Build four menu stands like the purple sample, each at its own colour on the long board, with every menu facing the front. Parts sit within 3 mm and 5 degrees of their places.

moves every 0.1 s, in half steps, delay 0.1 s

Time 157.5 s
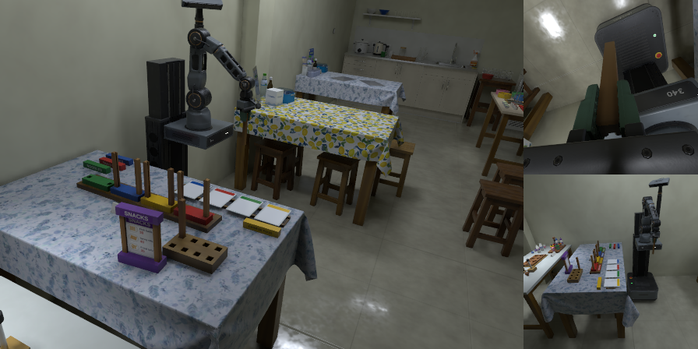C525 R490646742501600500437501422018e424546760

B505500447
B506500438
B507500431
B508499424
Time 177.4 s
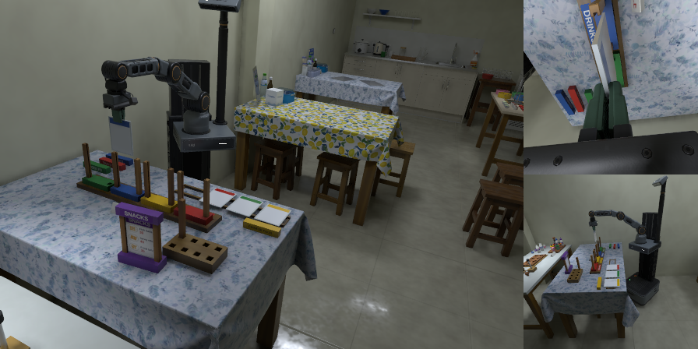C525 R368616609500600501457501410003e399579686

hold
hold
R511496506501500508500
R522494513504500516500
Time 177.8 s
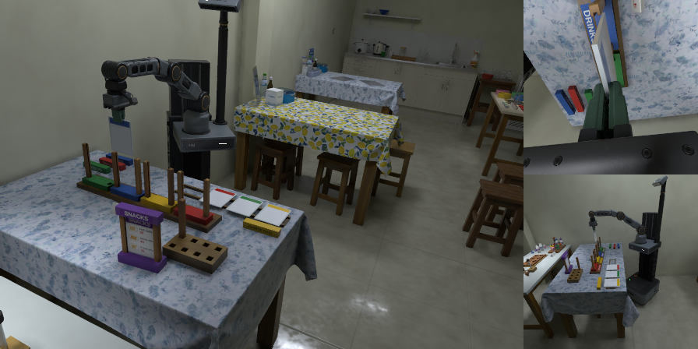C525 R368617609499600501457501410003e399579686

R529494512505498517500
R523500508506500515500
R512508502
R504514500
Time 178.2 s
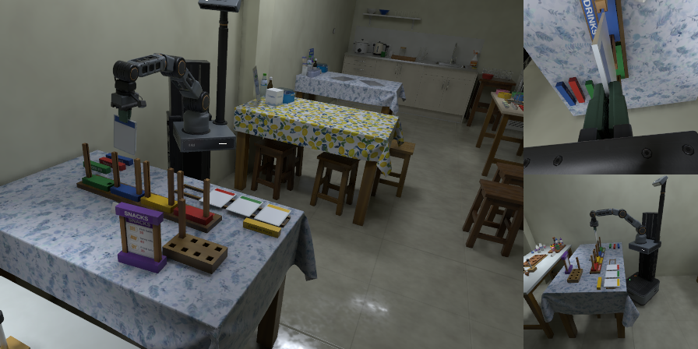C525 R373616611488599504458499409003e404573689

R500518500
R500516500
R502512499
R502508499
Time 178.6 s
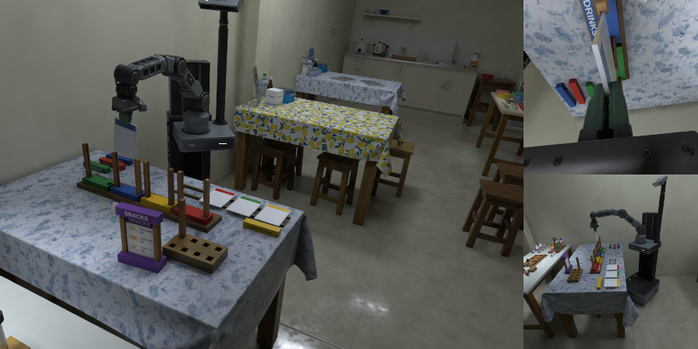C525 R373620611488599505457499410003e405573689

R496508501497500493500
R488510507495500487500
R480516510492500486500
R482518509493500488500
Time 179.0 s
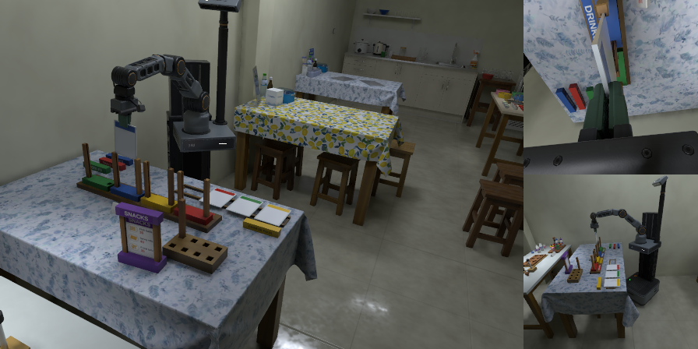C525 R371622612494600502457499410003e404572690

R491514504
hold
R500500500
hold
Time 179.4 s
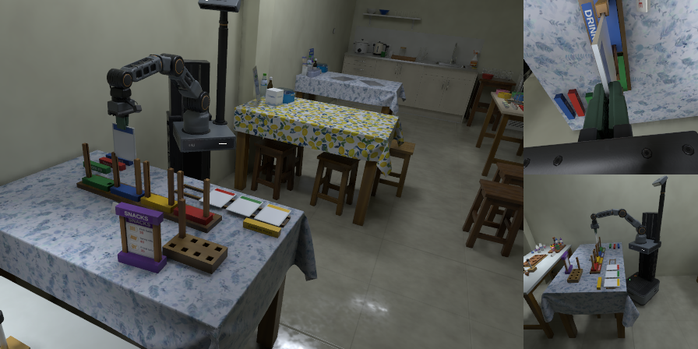C525 R370624613498600500457499410003e402572691

hold
hold
R500520500
R500542500
R500570500
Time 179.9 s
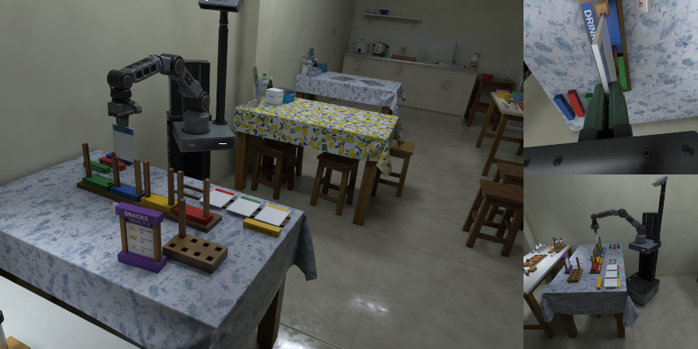C525 R370627613498600500457499410003e402572691

R500586500
R501600502
R500600500499500498500
R500590500
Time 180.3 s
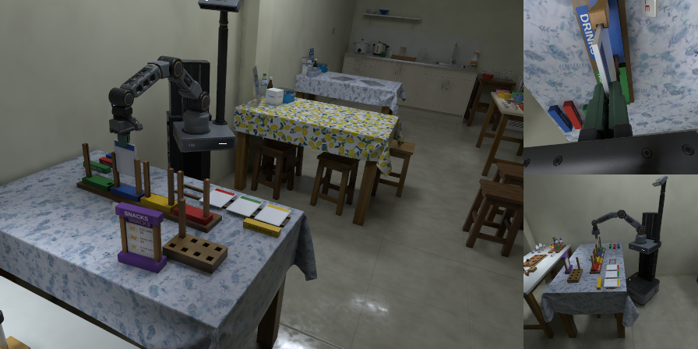C525 R370646613498600500457499410003e401574689

R500574500
R501554502
R501536502
R500518500
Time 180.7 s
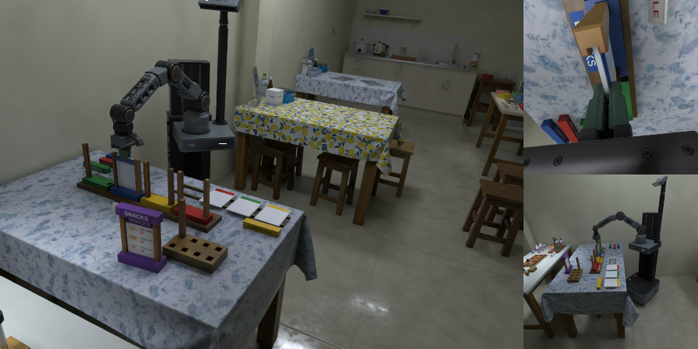C525 R370661613499600499457499410003e399579686

hold
hold
R500500500500500500515
hold
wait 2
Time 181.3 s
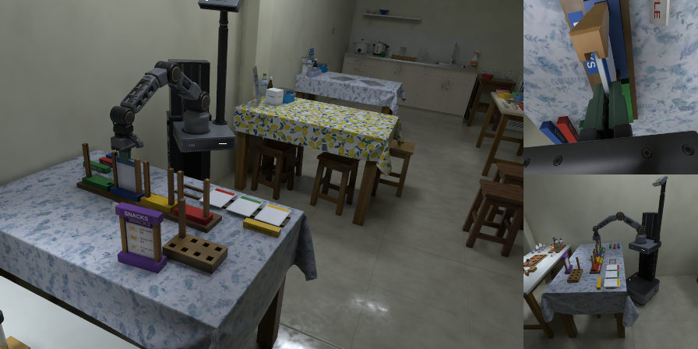C525 R370661613499600499457499410003e399580686

hold
R500498500
hold
hold
